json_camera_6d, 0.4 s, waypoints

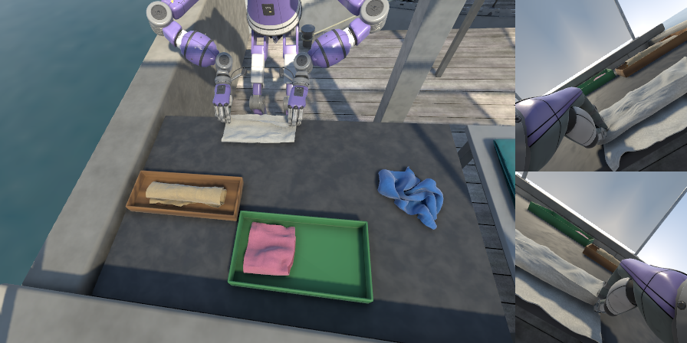R -122 -214 1116, 9 81 58, -17 59 -79, 0, tips 14 42 125, 20 52 126, 4 49 125, -12 47 122. L 134 -196 1075, -4 80 60, 18 -59 79, 0, tips 14 -46 122, 19 -54 125, 5 -54 124, -13 -50 122. Base. Camera 1647, -11 -52 -85
{"right": {"position": [-0.122, -0.214, 1.116], "rotation": [0.981, 0.032, -0.190, -0.173, 0.587, -0.791], "gripper": 0.000, "thumb": [0.014, 0.042, 0.125], "index": [0.020, 0.052, 0.126], "middle": [0.004, 0.049, 0.125], "ring": [-0.012, 0.047, 0.122]}, "left": {"position": [0.134, -0.196, 1.075], "rotation": [-0.984, -0.135, 0.119, 0.176, -0.587, 0.790], "gripper": 0.000, "thumb": [0.014, -0.046, 0.122], "index": [0.019, -0.054, 0.125], "middle": [0.005, -0.054, 0.124], "ring": [-0.013, -0.050, 0.122]}, "base": [0.000, 0.000, 0.000]}

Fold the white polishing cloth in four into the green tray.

{"right": {"position": [-0.121, -0.213, 1.121], "rotation": [0.982, 0.042, -0.185, -0.173, 0.595, -0.785], "gripper": 0.000, "thumb": [0.018, 0.070, 0.112], "index": [0.019, 0.033, 0.117], "middle": [0.005, 0.042, 0.121], "ring": [-0.012, 0.048, 0.122]}, "left": {"position": [0.135, -0.195, 1.080], "rotation": [-0.984, -0.130, 0.123, 0.177, -0.589, 0.789], "gripper": 0.000, "thumb": [0.018, -0.063, 0.114], "index": [0.019, -0.040, 0.119], "middle": [0.004, -0.050, 0.122], "ring": [-0.013, -0.051, 0.122]}, "base": [0.000, 0.000, 0.000]}
